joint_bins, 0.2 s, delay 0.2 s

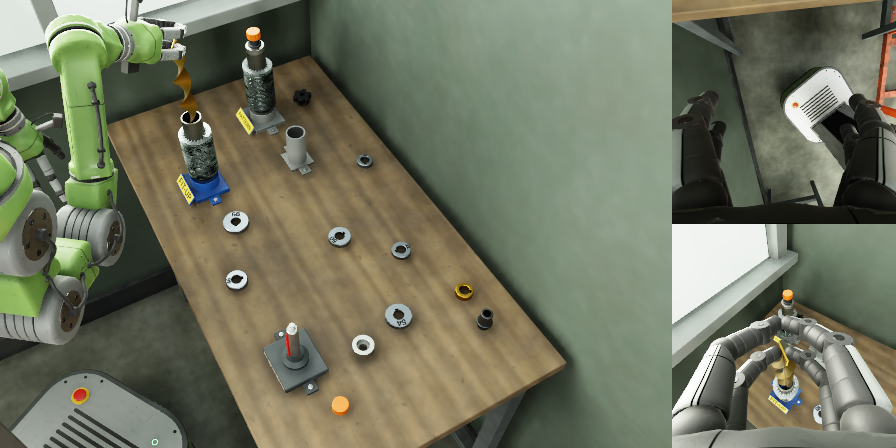R joints -21 -5 69 92 125 119 -124, 586 -68 1185, 86 7 -50, 9 -100 0, 0, tips 19 -8 147, 18 5 146, -18 8 147, -18 -10 147. L joints -1 -56 85 89 72 -146 115, 362 141 899, 8 -21 -97, -64 -76 11, 126, tips 18 74 147, 18 -74 147, -18 -74 147, -18 74 147. Torso joints 672. Camera -156 -838 1934, 54 31 -79, 50 -87 0

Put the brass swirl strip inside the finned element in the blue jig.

128 127 126 130 129 126 130 0 128 128 128 128 128 128 128 128 128 128 128 128 128 128 128 128 128 128 128 255 128 128 128 128 128 128 128 128 128 128 128 128 128
